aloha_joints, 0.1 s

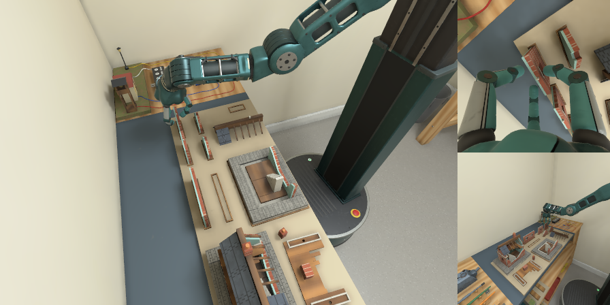R joints 18 44 47 -40 -62 -120, 621 -259 92, 7 -13 -99, -37 92 -15, 39, tips 0 -28 152, 24 14 152, -24 14 152. Torso joints 724. Base. Camera 707 403 705, -24 -55 -80, -90 44 -4
[0.315, 0.772, 0.825, -0.700, -1.082, -2.092, 0.26, 0.000, -0.028, 0.152, 0.024, 0.014, 0.152, -0.024, 0.014, 0.152, 0.724, 0.000, 0.000, 0.000]

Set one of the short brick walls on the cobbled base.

[0.315, 0.774, 0.800, -0.709, -1.063, -2.074, 0.11, 0.000, -0.021, 0.150, 0.016, 0.009, 0.149, -0.015, 0.009, 0.149, 0.724, 0.000, 0.000, 0.000]
